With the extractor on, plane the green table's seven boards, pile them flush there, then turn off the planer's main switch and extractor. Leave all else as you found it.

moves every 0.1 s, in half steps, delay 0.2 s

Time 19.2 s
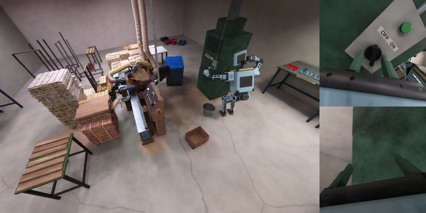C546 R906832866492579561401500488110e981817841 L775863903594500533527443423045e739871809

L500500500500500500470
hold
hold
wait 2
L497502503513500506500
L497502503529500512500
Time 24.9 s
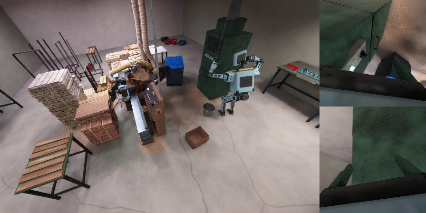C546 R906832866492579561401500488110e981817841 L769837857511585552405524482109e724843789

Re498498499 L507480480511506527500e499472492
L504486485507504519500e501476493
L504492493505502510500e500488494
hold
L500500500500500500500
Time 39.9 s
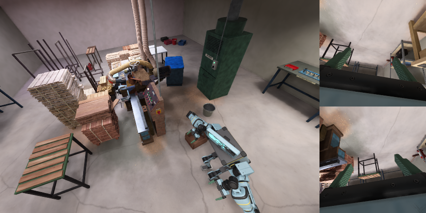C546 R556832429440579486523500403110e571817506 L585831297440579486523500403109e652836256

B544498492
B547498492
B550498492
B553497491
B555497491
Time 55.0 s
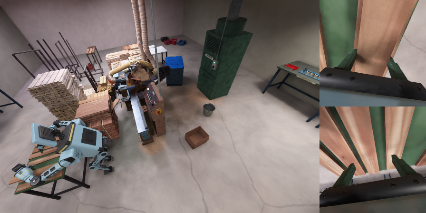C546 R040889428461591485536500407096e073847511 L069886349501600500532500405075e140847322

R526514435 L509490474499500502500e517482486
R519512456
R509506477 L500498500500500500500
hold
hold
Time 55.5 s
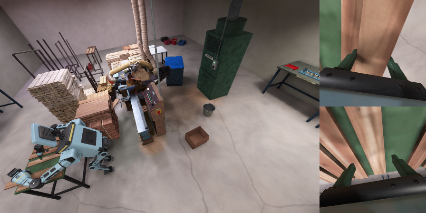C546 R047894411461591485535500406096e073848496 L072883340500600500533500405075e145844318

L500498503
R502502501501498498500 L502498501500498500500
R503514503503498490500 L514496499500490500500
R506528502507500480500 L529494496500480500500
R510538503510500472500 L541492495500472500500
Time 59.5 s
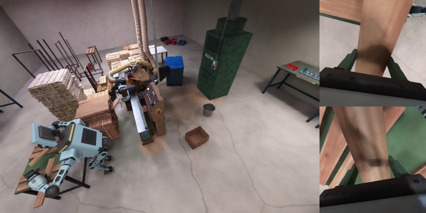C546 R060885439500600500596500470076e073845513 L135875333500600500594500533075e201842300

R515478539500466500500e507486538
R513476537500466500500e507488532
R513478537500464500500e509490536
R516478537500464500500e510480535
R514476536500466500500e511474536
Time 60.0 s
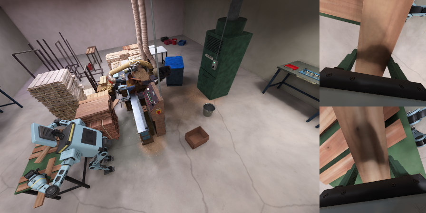C546 R064880449500600500600500505076e075842523 L135875333500600500594500533075e201842300

R514480536501468498500e511478530
R511484530501472498500e509490526
R508486522500480500500e507494516
R504490511500490500500e504496508
Re502496504
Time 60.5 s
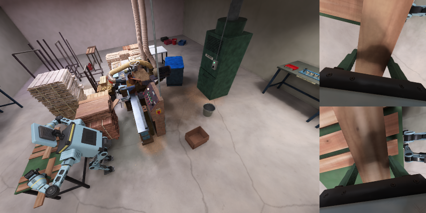C546 R067875457500600500595500532076e078838532 L135874333500600500594500533075e201842300

hold
hold
hold
hold
hold
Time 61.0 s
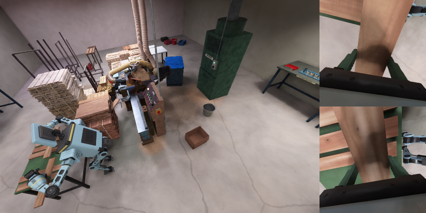C546 R067875458500600500594500533076e078838532 L135875333500600500594500533075e201842300

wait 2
B498500498
B494501493
B488502486
R504496501 B482503478
B476503470
B470504463
B464506456
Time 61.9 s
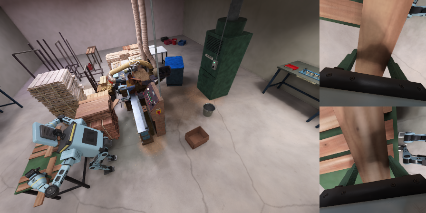C546 R074875465501600500596500529076e091838540 L135875337500600500596500528075e199842301

B459507449
B455508443
B451508438
B446509433
B443511429
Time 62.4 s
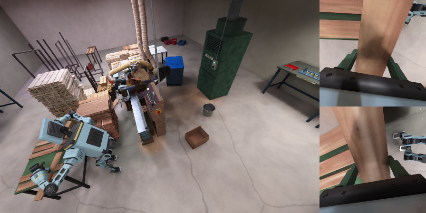C546 R100875490500600500599500510076e133838562 L137875353500600500600500510075e193842306

B440512425
R503496497502500501500 B437512421
B435512419
B434513418
R498498499 B434513417
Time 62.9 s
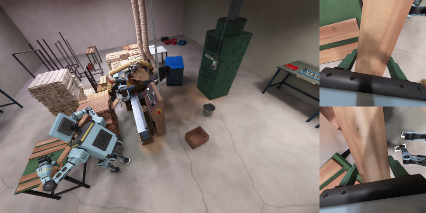C546 R148875517500600500598500482076e201838577 L145875375500600500598500482075e185842315

B433514415
B433513416
B434513417
B435513419
B437512421
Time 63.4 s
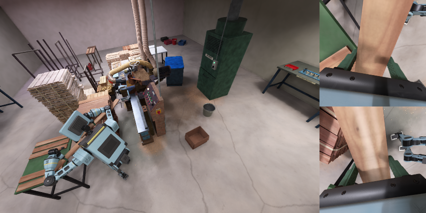C546 R208875530500600500588500453076e277838571 L161875397500600500588500452075e181842326

B440511424
B444510429
B447510433
B450509438
B455508444
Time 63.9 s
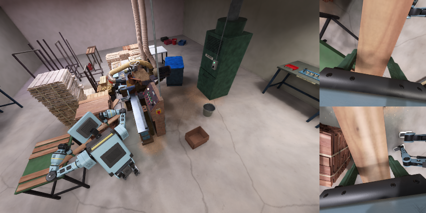C546 R264875526500600500571500430076e340838546 L181874411500600500571500429075e180842338

R500498500 B459507449
B465505456
B471504463
B476503470
B482503477
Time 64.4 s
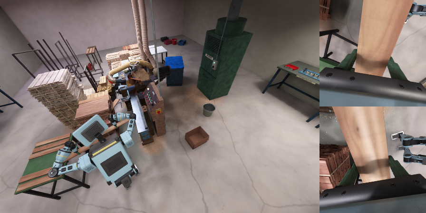C546 R300875513500600500556500417076e376838521 L196874416500600500556500417075e181842345

B488502485
B494501493
hold
hold
hold
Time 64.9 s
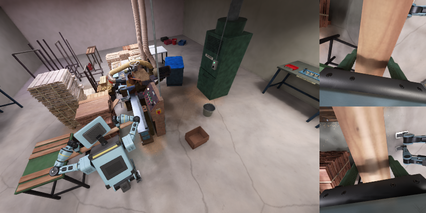C546 R310875508500600500551500414076e385838512 L201875418500600500550500414075e181842347

hold
hold
B501501498
B503503493
B507505487
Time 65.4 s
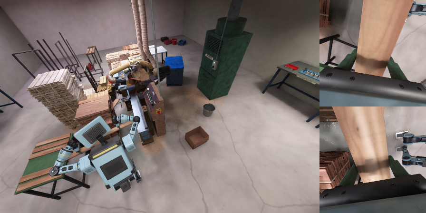C546 R310875508500600500551500414076e385838513 L201875418500600500551500414075e181842347

B510507481
B513510475
B516512469
B519514463
B522516457
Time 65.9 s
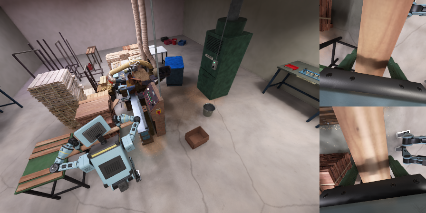C546 R313875512500600500545500411076e388838511 L198874429500600500545500411075e172842361

B525518452
B528520447
B530522442
B532523438
B535524433
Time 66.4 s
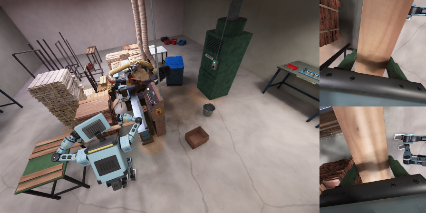C546 R321875519500600500529500404076e396838505 L193875458500600500528500404075e156842398

B537526430
B539527426
B540528423
B542528421
B543529419
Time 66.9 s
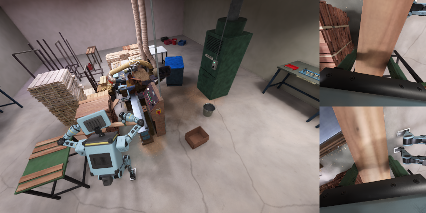C546 R336875527500600500503500400076e404838493 L197875501500600500502500400075e145842455

B544530417
B545530415
B545531414
B545531414
B546531414
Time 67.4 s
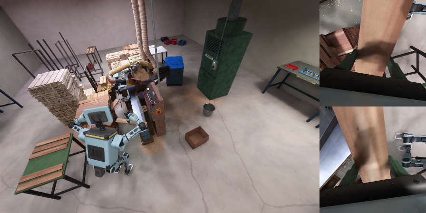C546 R356875532500600500472500404076e410838478 L215875550500600500471500404075e151842522

B545530416
B545530416
B544530417
B543529418
B541528421
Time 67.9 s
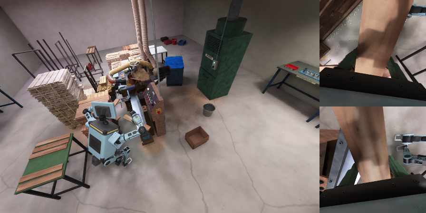C546 R376875530500600500443500418076e411838462 L249875592500600500443500418075e179842585

B540527424
B539527427
B537526430
B534524434
B531522439
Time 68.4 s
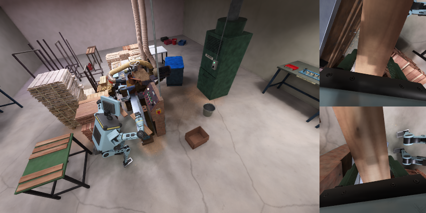C546 R394875522500600500422500438076e408838448 L289875618500600500422500438075e220842631

B529521444
B527520448
B525518453
B522516458
B518513464
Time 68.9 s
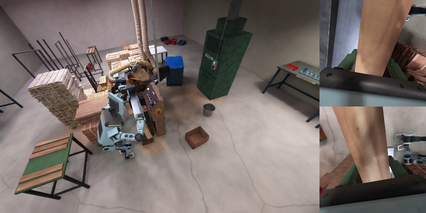C546 R405875514500600500410500456076e403838438 L323875630500600500410500456075e257842656

B515511470
B512509476
B509507482
B506505488
B503503494
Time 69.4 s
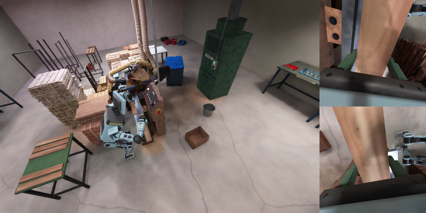C546 R410875508500600500406500467076e399838434 L343875633500600500406500467075e277842666

hold
hold
hold
hold
L496522517
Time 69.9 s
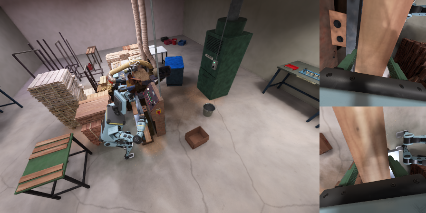C546 R410875507500600500405500468076e399838433 L345875633500600500405500469075e279842667

L490548536
L487568552
L486578559498498499500
L485582561
L485578558
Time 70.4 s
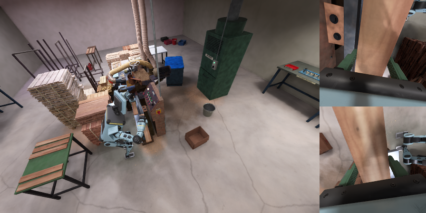C546 R410875507500600500405500468076e399838433 L343886642500600500405500469075e270844666

L489564541
L493548523
L497538510
L499534504
L500534500
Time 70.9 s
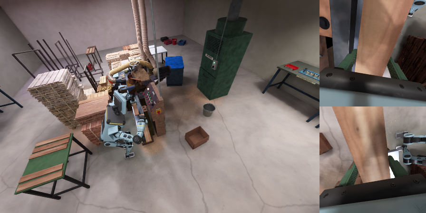C546 R410875507500600500405500468076e399838433 L340904653500600499405500468075e264845665

L500532500
L500534500
L500534500
L500532500
L500528500
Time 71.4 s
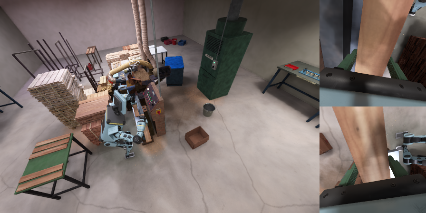C546 R410875507500600500405500468076e399838433 L340914653500600499405500468075e265846665

L498518499
L498508499500500500510
L500500500
hold
hold
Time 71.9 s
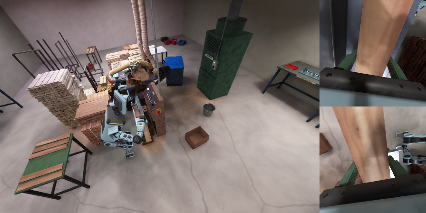C546 R410875507500600500405500468076e399838433 L340919653500600500405500468084e266847666

L498496499
L496484492
L492470485
L490464481
L490466484
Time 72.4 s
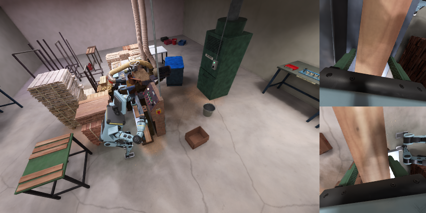C546 R410875507500600500405500468076e399838433 L340917652500600500405500468085e265846665

L495480490
hold
hold
hold
L508470509500500500460
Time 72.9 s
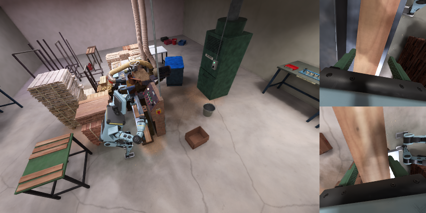C546 R410875507500600500405500468076e399838433 L338911649500600500405500468085e263845665

L516440519500500500460
L522416524500500500460
L525404529500500500460
L528396532500500500460
L531396531500500497460
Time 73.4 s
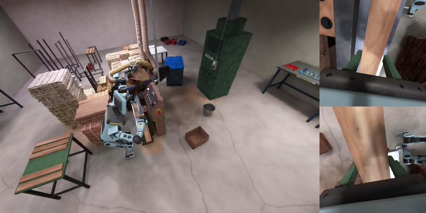C546 R410875507500600500405500468076e399838433 L343895654500600500405500468041e266844666

Re501500498 L541400532502500491500e542486506
L551404533504500485500
L564414530509500477500
L572428530512500471500
L576438528513498466500
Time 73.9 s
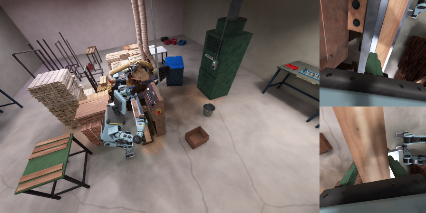C546 R410875507500600500405500468076e399838433 L355868663511599503406512468000e277841667

L574448524514498462500
L573454522514500462500
L574454521514500462500e512494502
L574454521511500462500e513494500
L571452521511500462500e513498500
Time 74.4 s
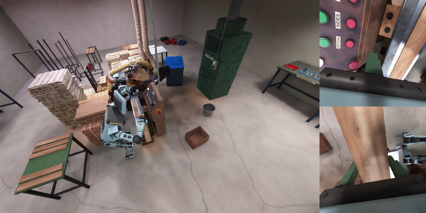C546 R410875507500600500405500468076e399838433 L375854669543589514416545471000e283840667

L571452521514498462500e516500500
L568452521513498463500e514500499
L555462515510500469500
L541472511508500478500
L520486507505500488500
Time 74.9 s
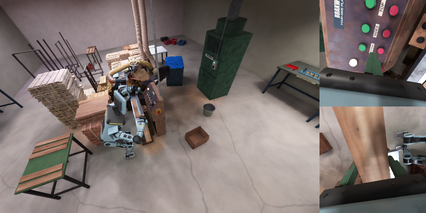C546 R410875507500600500405500468076e399838433 L394842675569569523435573477000e288840667

hold
L500500500
hold
L503502503
L512512513
L525526526
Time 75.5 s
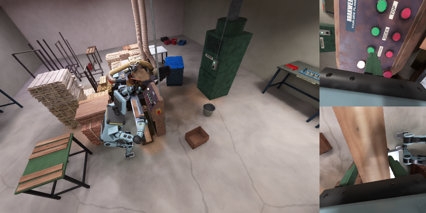C546 R410875507500600500405500468076e399838433 L396840675572565524439576479000e289840667

L536540541
L541546548501498498500
L537540539
L532532527
L527524518
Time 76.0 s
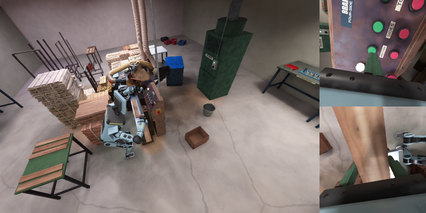C546 R410875507500600500405500468076e399838433 L405849684572564525439576479000e294843667

L524522512
L523520509
L520520507
L512512505
L503504503
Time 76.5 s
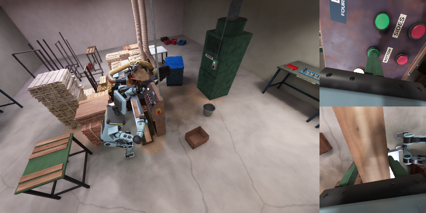C546 R410875507500600500405500468076e399838433 L412855689572564525439577479000e300845666

L487490494
L473476482
L485476450
L506482421e507492498
L523494417e525492495
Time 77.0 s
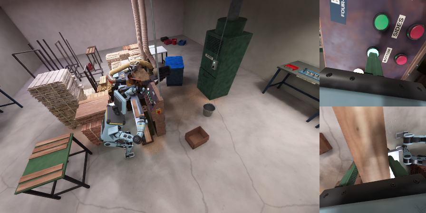C546 R411875507500600500405500468076e399838433 L409852686572564525439577479000e297844666

L528502432e525496495
L527514462
L526516488
L526520504
L525524508
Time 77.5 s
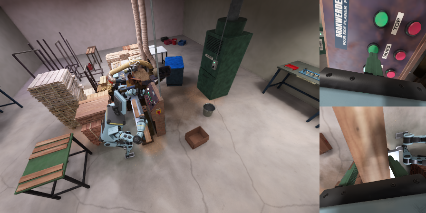C546 R411875507500600500405500468076e399838434 L415852670572564525440577479000e304843665

L516516506
L504504501
L493496496
L480484493
L474480491
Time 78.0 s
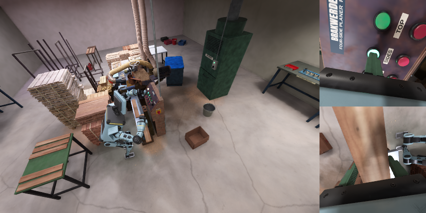C546 R410875507500600500405500468076e399838434 L418855670573564526440577479000e305844664

L475476492
L484486494
hold
L500500500
hold
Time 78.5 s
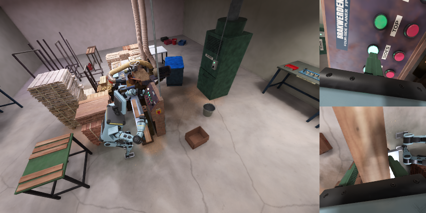C546 R410875507500600500405500468076e399838433 L413851668573564525440577479000e302843665

L501498496
L508498472
L518500445
L526500425500502500500
L529502422
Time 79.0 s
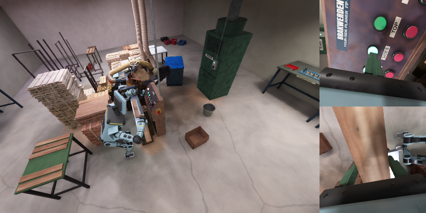C546 R410875507500600500405500468076e399838434 L414851664573564525440577479000e305843664

L530510446
L529520478
L528524500
L526524506
L516514506
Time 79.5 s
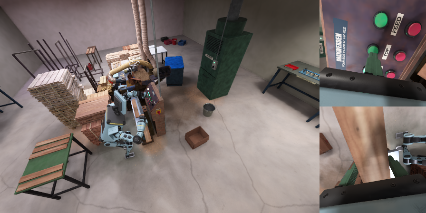C546 R410875507500600500405500468076e399838434 L422853651573564525439577479000e314844661

L504504501
L487488494
L473474482
L485474450e505480497
L505482423
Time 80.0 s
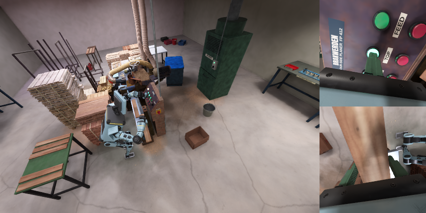C546 R410875507500600500405500468076e399838433 L423854651573564525439577479000e314844661

L521496416
L527506431
L528510461
L527516489
L526522504
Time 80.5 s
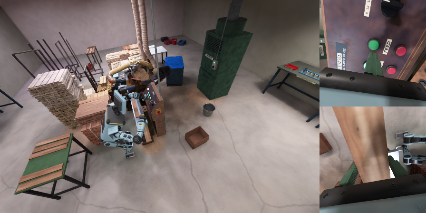C546 R411875507500600500405500468076e399838433 L426851633573564525439577480000e324842656

L523522507
L515514504
L502502501
L483486496
L461466488
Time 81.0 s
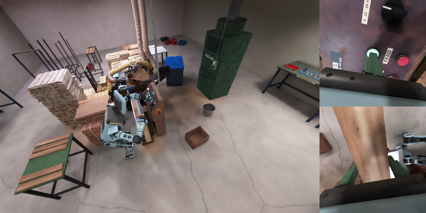C546 R410875507500600500405500468076e399838433 L431855633573564525439577479000e326843655

L439446480
L426434476
L434442478
L453458484
L475478492
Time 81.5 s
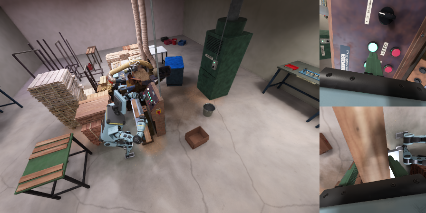C546 R410875507500600500405500468076e399838433 L417843629573564525440577479000e320838658

hold
hold
L500500500
hold
hold
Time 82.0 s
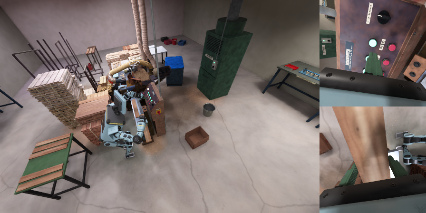C546 R410875507500600500405500468076e399838433 L413839627573564524440577479000e319837659

L475516505497500510526
L447534510493500520500
L423546516491500529500
L411554519490500533500e448504521
L407558521489500535500e441502521
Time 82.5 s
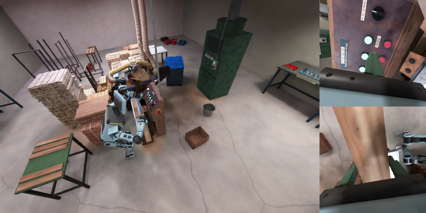C546 R410875507500600500405500468076e399838433 L405844629566572522432570477000e313838661

L404558521487500537500
L405554519487500537500
L404556518487500537500
L404556518487500537500
L405556519487500537500
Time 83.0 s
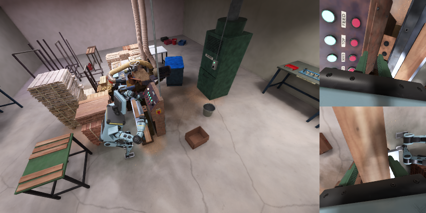C546 R410875507500600500405500468076e399838433 L380859634539591513414542471026e297840666

L405558519489500535500
L408564522490500533500
L417574524491500529500
L430580524492500522500
L442588525496500515500
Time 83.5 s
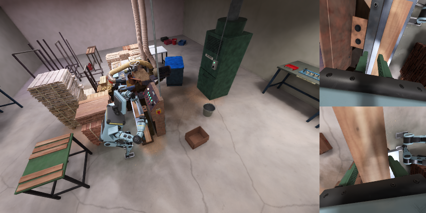C546 R410875507500600500405500468076e399838433 L355876639509600503406510468026e280844667

L454594527498500509500
L464596527
L468594525
L475578521
L481558516
